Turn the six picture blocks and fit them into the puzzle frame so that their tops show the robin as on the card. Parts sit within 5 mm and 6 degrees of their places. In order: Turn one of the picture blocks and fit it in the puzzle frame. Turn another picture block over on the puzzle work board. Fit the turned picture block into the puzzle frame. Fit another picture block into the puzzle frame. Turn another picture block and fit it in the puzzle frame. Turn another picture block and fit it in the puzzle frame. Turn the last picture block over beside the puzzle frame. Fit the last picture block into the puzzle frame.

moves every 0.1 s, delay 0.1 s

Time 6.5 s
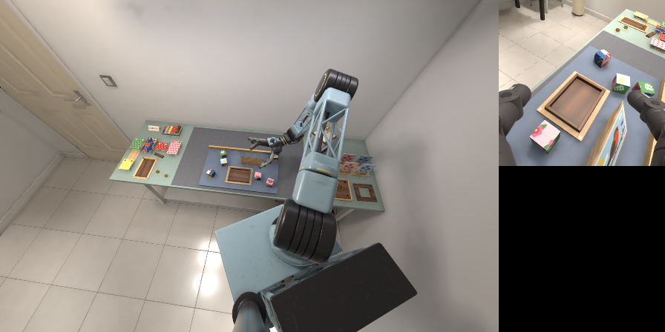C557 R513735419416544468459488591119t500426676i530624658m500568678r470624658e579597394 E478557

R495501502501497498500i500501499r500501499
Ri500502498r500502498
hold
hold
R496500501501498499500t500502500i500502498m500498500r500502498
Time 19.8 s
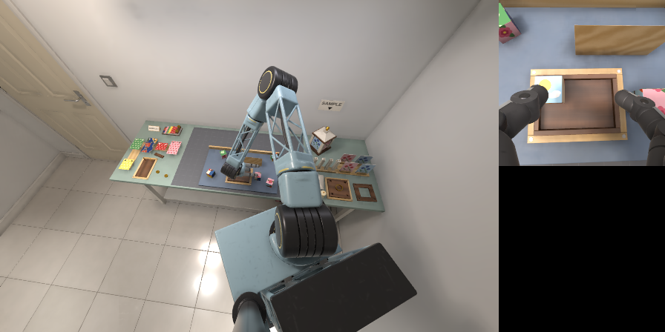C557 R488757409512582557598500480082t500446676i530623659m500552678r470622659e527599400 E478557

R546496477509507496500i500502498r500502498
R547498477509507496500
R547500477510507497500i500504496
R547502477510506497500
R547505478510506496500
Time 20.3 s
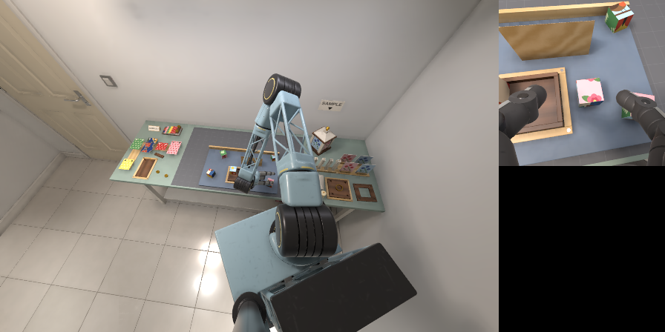C557 R513755397523571567595499468085t500445676i530622659m500553678r470624657e533606402 E478557

R546508478510506496500i500504496
R541512480509506497500
R535516483508505498500
R522517489505503499500
R510515494503502499500
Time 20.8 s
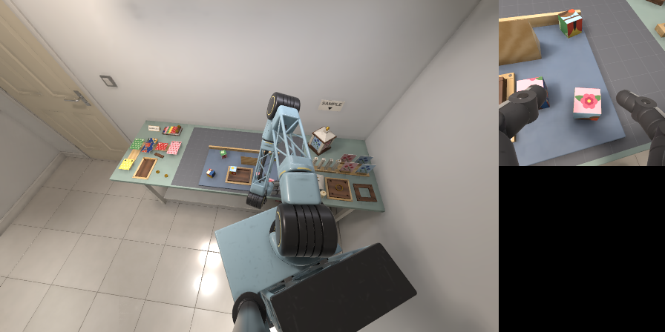C557 R534760387533559574591500460085t500445676i530622660m500553678r470625657e537626403 E478557

R503508498501501499500
R500503500
hold
hold
R500505501t500501500i500503497m500498500
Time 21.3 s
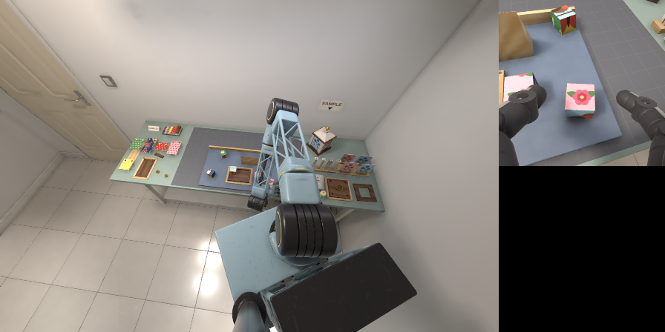C557 R535763387534557575591500459085t500445676i530622660m500553678r470625657e537632403 E478557

R501512502t500505500m500495500
R501518503t500508500m500492500
R501520503t500511500m500489500
R501519501500499501500t500512500m500488500
R501515501t500512500m500488500
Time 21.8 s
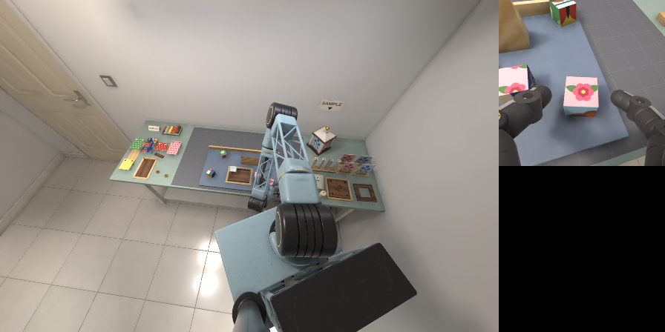C557 R536771388534557575591500459068t500453676i530621660m500544678r470625657e537638402 E478557

R500511500500500500500t500512500m500488500
R500506501t500512500m500494500
R500502500t500504499i500503497m500494499r500499501
Rt500501500i500504497m500499500r500501500
Rt500502499m500497499
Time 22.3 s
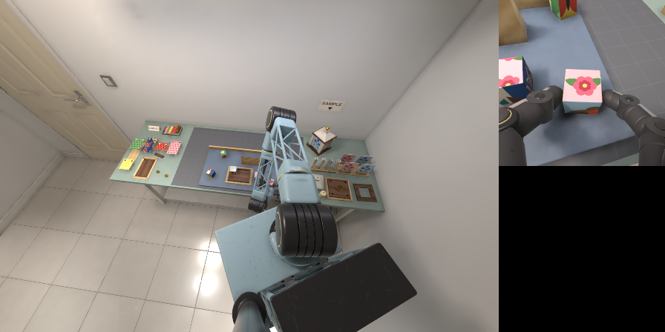C557 R536775388533557575591501459043t500466676i530621661m500532678r470624657e537642402 E478557

Rt500508499i500501499m500491498r500496503
R500499500t500512497i500495504m500484496r500493506
R500493500t500513497i500493506m500482495r500491508
R500485500499499501500i500492506m500482495r500493505
R500476501495496502500t500512497i500492506r500494504
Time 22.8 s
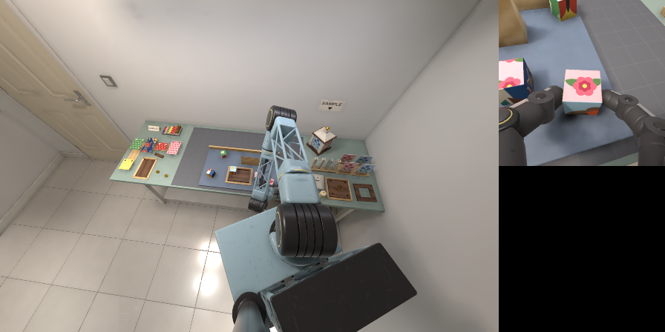C557 R536773388533557575591501459039t500468676i530618662m500531678r470615665e537641402 E478557

R501472502490493502500i500492506r500495504
R501476502487491503500i500492505r500492505
R501484502486490503500i500492505
R501490503485489503500i500492505r500496503
R501493503485489503500i500492505r500496502
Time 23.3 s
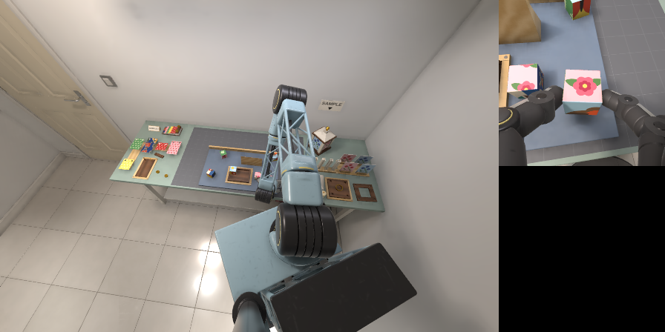C557 R536763389520573566596498473039t500468676i530606671m500531678r470605672e542617403 E478557

R501494503485488502500
R501495503485487501500i500496502r500502499
R500495504486487501500
R500496504486488500500
R500497504486487499500i500499500
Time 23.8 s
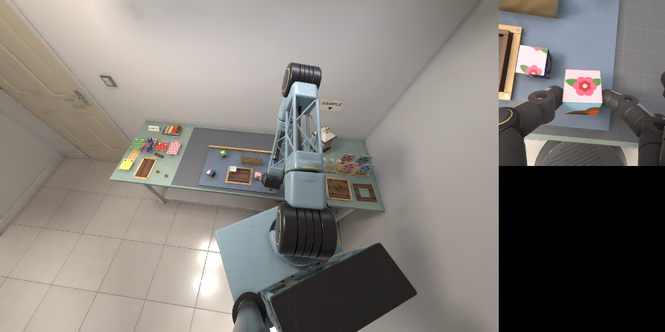C557 R536760390505588548600497496039t500468676i530599675m500531678r470604673e547594399 E478557

R499498504486487499500
R500499504486487499500i500498501
R500499504487487498500i500497501
R499499504487487496500
R499500504487487496500
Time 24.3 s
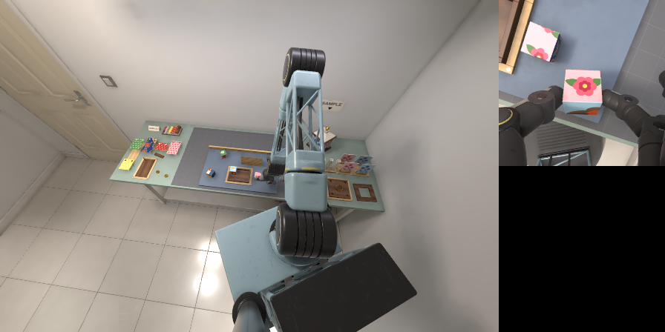C557 R536760392499597526598496521039t500468676i530596676m500531678r470606672e545579395 E478557

R498501504487487495500
R499501504487487494500
R498501504488487494500
R497501504488487493500
R498502504488488493500
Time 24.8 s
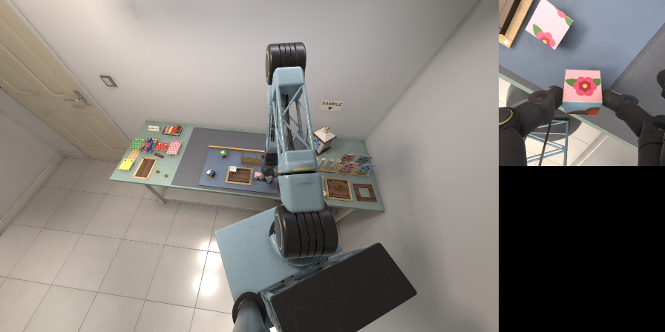C557 R535760393505600503589495545039t500468676i530595676m500531678r470606672e529575393 E478557

R498503504488488492500
R498504503488489491500
R497504503488489491500
R497505503487489491500
R498506504487489490500
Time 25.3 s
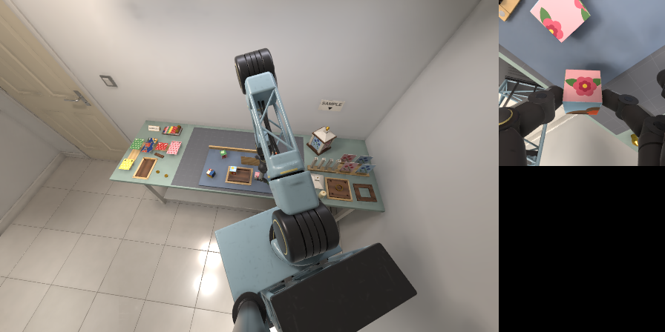C557 R535762394520597483576495564039t500468676i530595676m500531678r470606672e506580391 E478557

R498507504488489490500
R497508503488490490500e465528495
R498510502489491490500e470531496
R499512502490492491500
R498513501493495494500
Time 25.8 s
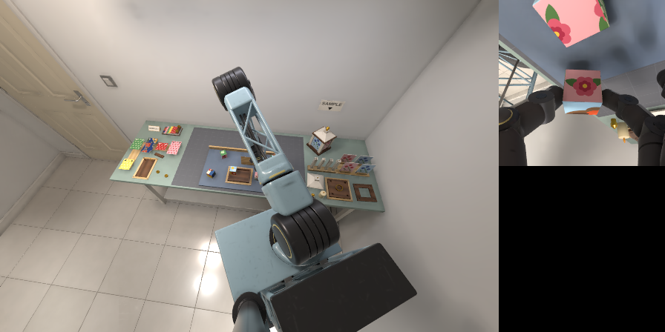C557 R534766396541586469563499578039t500468676i530595676m500531678r470606672e487594388 E478557

R499512500496497497500
R500508500
hold
hold
hold
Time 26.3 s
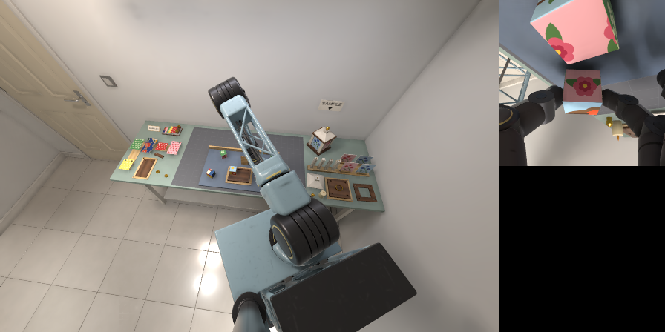C557 R534770396546582466560501580039t500468676i530595676m500531678r470606672e482603388 E478557

R500502500501500499500
R500504500
R500507500
R500508500
R500507499
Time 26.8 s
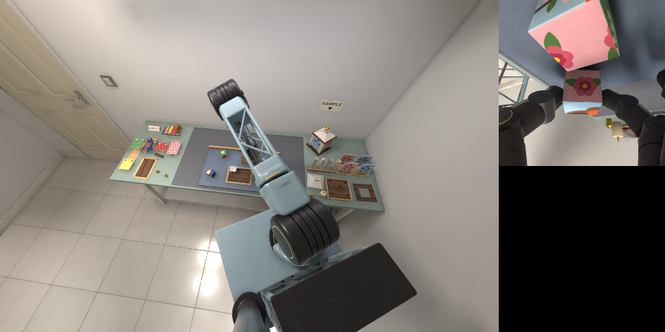C557 R534772396546582466560499580039t500468676i530595676m500531678r470606672e481604388 E478557

R500505500
R500503500
hold
R500500500
hold
hold
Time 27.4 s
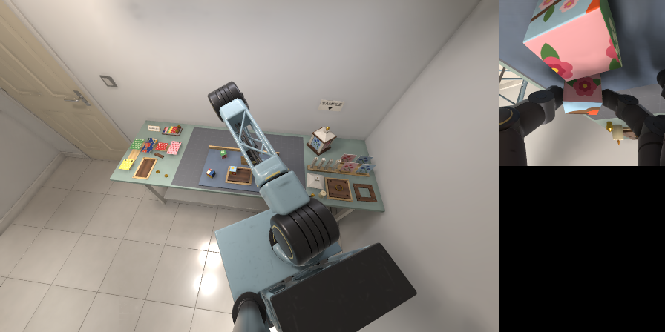C557 R534774396546582466560499580039t500468676i530595676m500531678r470606672e481607388 E478557

R500501500t500506499m500491498r500501499
Rt500499500m500499500r500501500
Rm500501500
Rt500499500
Rt500499500m500501500
R500499500t500499500
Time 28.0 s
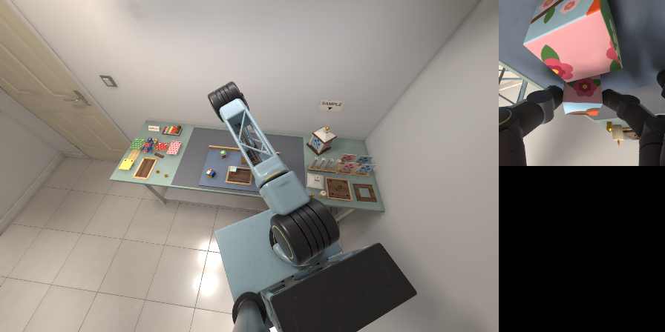C557 R534775396546582466560499580043t500466676i530595676m500533678r470606671e481607388 E478557

R500493500t500495500i500502499m500505500r500501500
R500484499502501501500t500490500i500515492m500509500r500509494
R501475499506504503500t500488500i500520489m500511500r500513490
R502472498509507505500t500488500i500520488m500511500r500514489
R503476498512509507500t500488500i500515489m500511500
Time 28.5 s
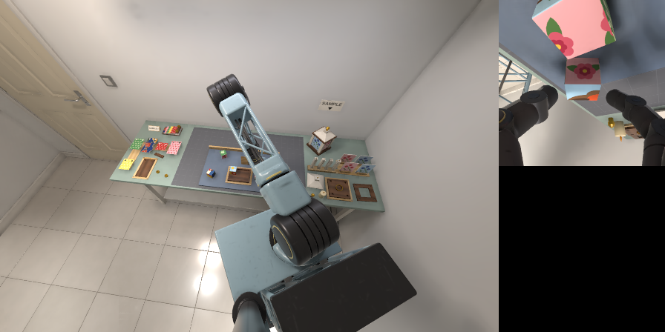C557 R534767396543585470563496578061t500457676i530611668m500542678r470615666e482600387 E478557

R503483498514510508500t500489500i500510492m500510500r500509492
R502488497514511508500i500507494r500505496
R502491497513512508500r500505496
R502492497513512508500i500502498r500505496
R502493498513512508500
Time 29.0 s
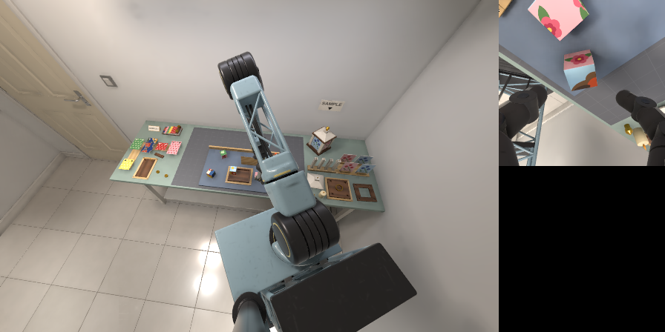C557 R535760395526596486578489562084t500445676i530624658m500553678r470622659e494581387 E478557

R502494498513513507500
R502495497513513507500
R502495497513513506500
R502495497513513506500
R501496497513514506500
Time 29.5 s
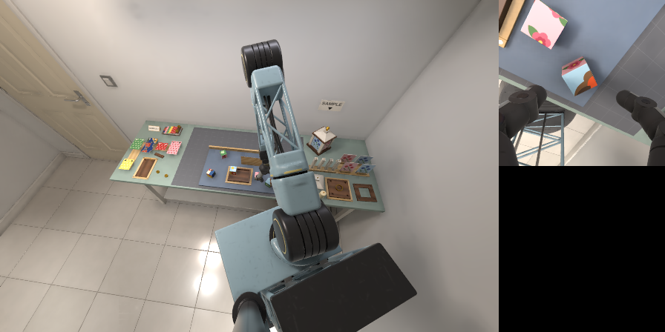C557 R535757394513599505591486539085t500445676i530624657m500553678r470625657e511573389 E478557

R501497497513514505500
R501498497512514504500e523503505
R501498497512514504500
R501498497513514503500
R501498497513514502500e508513505
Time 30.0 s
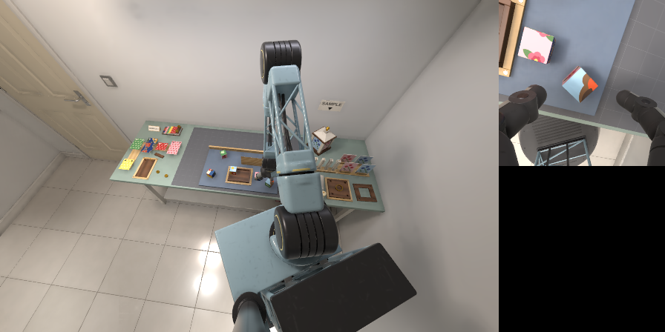C557 R536755393509596525599488510085t500445676i530624657m500553678r470625657e525573392 E478557

R500499497513514502500
R499500497513515501500
R501500498513515500500
R500501497513514499500
R499501498514514498500e482529507
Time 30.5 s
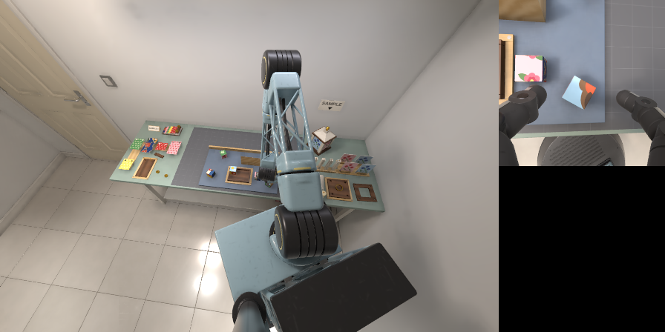C557 R536754392517589543598491481085t500445676i530624657m500553678r470625657e527580395 E478557

R499502497514513498500
R499503497514513497500
R500503498515513496500
R499504498515513496500
R499506498515512495500
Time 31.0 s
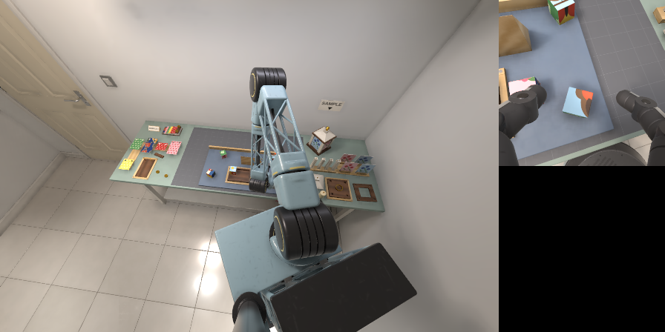C557 R536755391533574558589495455085t500445676i530624657m500553678r470625657e517596398 E478557

R499509499514511495500
R499511499513509495500
R498513499509506497500
R499513499505503498500
R500508500
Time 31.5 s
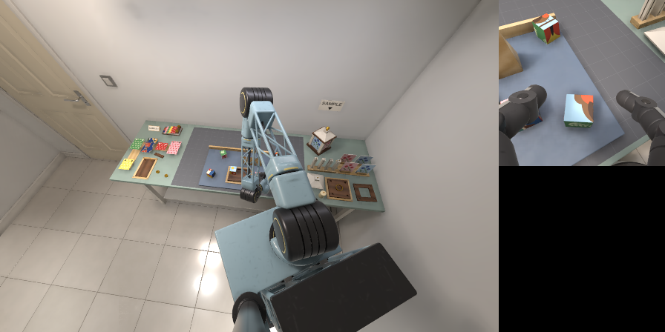C557 R536760390548558566581500441085t500445676i530624657m500553678r470625657e508616399 E478557

hold
R500500500500500500500
hold
R501501500t500502500m500498500
R501505501t500505500m500495500
R501511502500500499500t500509500m500491500
